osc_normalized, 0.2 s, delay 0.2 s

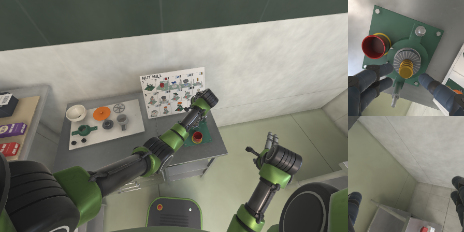R 388 -392 246, 69 -38 -62, 55 -30 78, 126, tips 0 -75 146, 12 74 147, -12 74 147. L 613 -93 145, -5 -3 -100, 87 49 -5, 36, tips 0 27 146, 12 -26 147, -12 -26 146. Base. Camera 103 3 918, 54 4 -84, 7 -100 0

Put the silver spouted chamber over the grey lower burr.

[0.000, 0.000, 0.000, 0.000, 0.000, 0.000, -1.00, 0.000, 0.000, 0.000, 0.000, 0.000, 0.000, 0.000, 0.000, 0.000, 0.021, 0.265, 0.047, 0.013, 0.000, 0.022, -0.38, 0.000, 0.009, 0.001, 0.000, -0.007, 0.001, 0.000, -0.007, 0.001, 0.000, 0.000, 0.000]
